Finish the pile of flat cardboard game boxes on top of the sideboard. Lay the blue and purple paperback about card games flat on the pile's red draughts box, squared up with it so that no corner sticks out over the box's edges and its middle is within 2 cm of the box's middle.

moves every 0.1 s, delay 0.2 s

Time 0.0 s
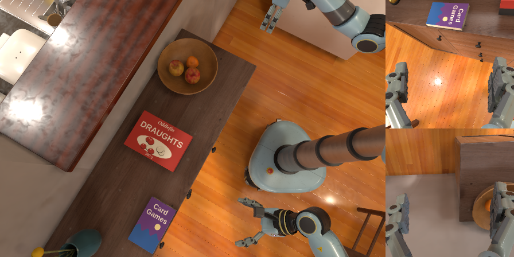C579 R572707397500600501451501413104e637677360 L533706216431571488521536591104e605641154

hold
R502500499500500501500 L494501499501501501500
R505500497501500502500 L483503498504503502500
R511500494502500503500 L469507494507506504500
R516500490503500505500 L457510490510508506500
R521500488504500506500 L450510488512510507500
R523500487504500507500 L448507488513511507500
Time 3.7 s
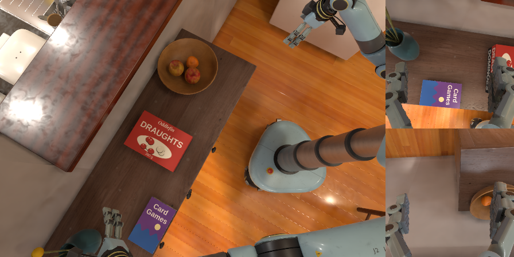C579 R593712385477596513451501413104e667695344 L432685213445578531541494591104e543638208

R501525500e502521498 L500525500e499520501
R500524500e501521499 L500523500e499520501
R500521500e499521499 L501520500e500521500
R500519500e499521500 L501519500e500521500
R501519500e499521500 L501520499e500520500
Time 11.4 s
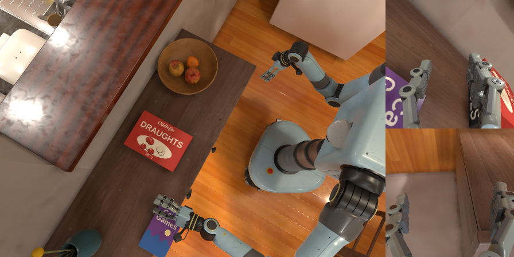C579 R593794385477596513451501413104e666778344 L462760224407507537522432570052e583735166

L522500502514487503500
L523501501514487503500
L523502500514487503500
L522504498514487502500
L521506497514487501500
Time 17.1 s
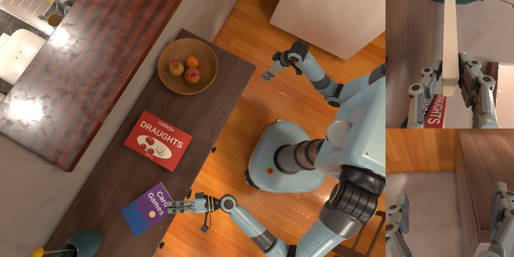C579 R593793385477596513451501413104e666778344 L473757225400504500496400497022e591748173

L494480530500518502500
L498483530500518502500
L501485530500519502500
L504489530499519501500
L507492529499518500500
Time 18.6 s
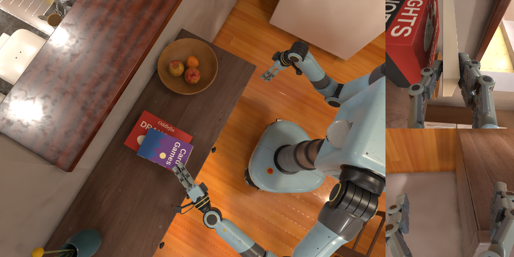C579 R593793385477596513451501413104e666778344 L483748261444503583497400502022e580736168

L505506502
hold
hold
hold
L500502501
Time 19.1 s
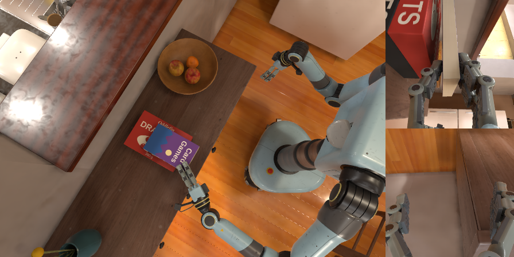C579 R593793385477596513451501413104e666778344 L486752262452500587500400500022e582741171

L500506501
L500509501
L500509500
L500508500
L500506500
L500504500
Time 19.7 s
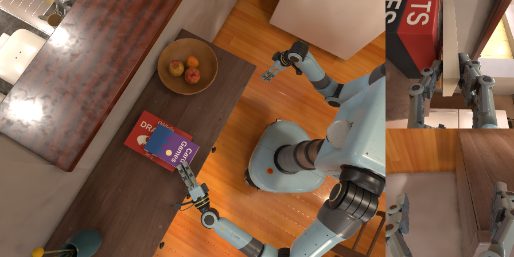C579 R593793385477596513451501413104e666778344 L486756262452499588501400499022e583745173

hold
hold
L500500500498500499500
hold
hold
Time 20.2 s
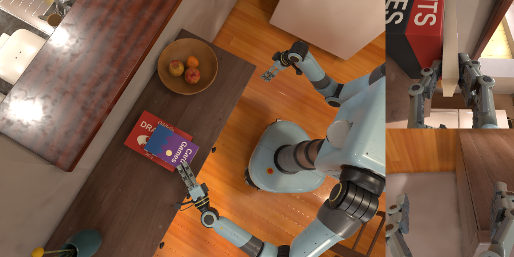C579 R593793385477596513451501413104e666778344 L486758262452499587501400499022e583747175

L501499500500500500540
L501499500500500500540
L501498500500500500540
L501498499500499500540
L503498498499497499534
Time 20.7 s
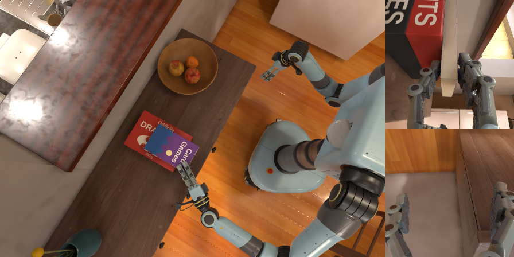C579 R593794385477596513451501413104e666778344 L486758262452500587500400500029e583746174

L506498498497494497500
L509495498496490495500
L511493499495487494500
L512494501493487492500
L510496504491489489500
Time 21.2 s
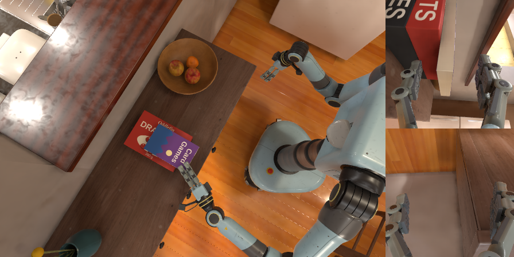C579 R593793385477596513451501413104e666778344 L488756261444505583496400503075e585740169

Re500500499 L508495506491491488500e488475492
L505494507490492488500
L506493507489493487500
L505496507488493487500
L502495508489494487500
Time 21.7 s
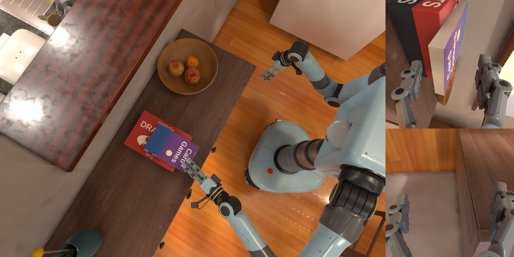C579 R593793385477596514451501413104e666778344 L493753264432528568476404515075e581727163

L501495508489494487500
L500495508488494487500
L499495508488494488500
L497496507488493488500
L496497505488493488500
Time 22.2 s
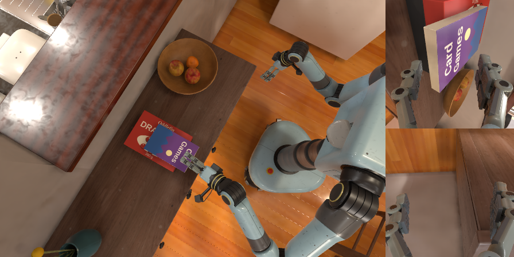C579 R593793385477596514451501413104e666778344 L494751267435557551451418530075e575743177

L496497504491494491500
L497498502493495494500
L498499500
L499500500499498499500
hold
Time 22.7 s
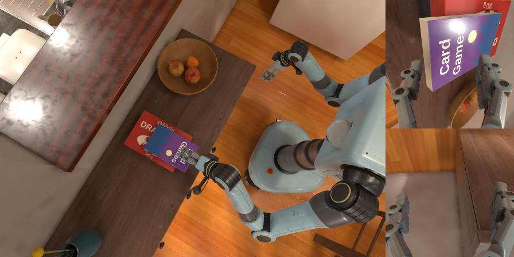C579 R593793385477596514451501413104e666778344 L493749270443575534435434538075e566757205

hold
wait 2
L499500499
hold
L500500499
hold
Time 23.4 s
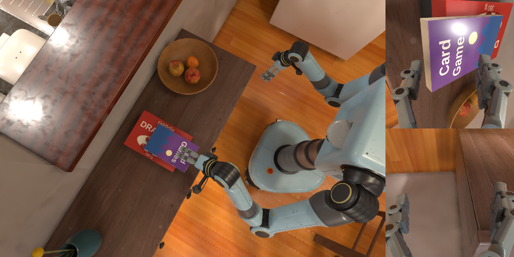C579 R593793385477596513451501413104e666778344 L493749270444576532434435537075e566757207

hold
hold
L497501501
L494502503
L489501507
L485500509
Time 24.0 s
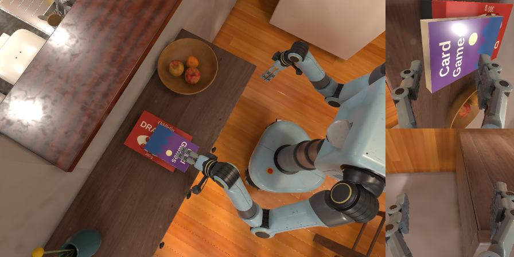C579 R593793385477596513451501413104e666778344 L492750270444576532433435537075e566757207

L484500510
L483500510
L483499510
L484499509
L485499509
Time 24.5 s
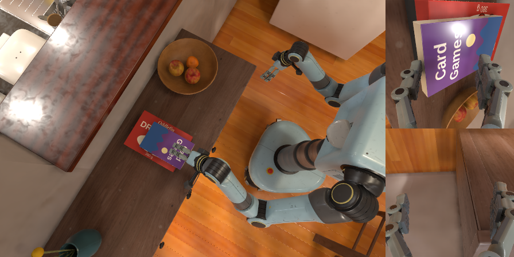C579 R593793385477596514451501413104e666778344 L484750275444576532433435537075e563758217

L486499508
L489500506
L493500504
L497500502500500500500
hold
